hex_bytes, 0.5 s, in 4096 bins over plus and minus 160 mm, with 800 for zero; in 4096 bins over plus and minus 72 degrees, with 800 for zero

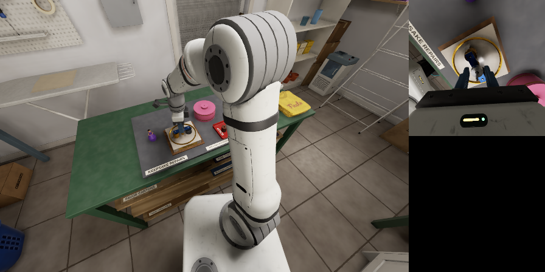R -114 508 461, 0 100 0, -8 0 100, 35. Camera 603, 0 78 62, 100 0 0

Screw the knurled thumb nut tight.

80180380880B7FD185AEE
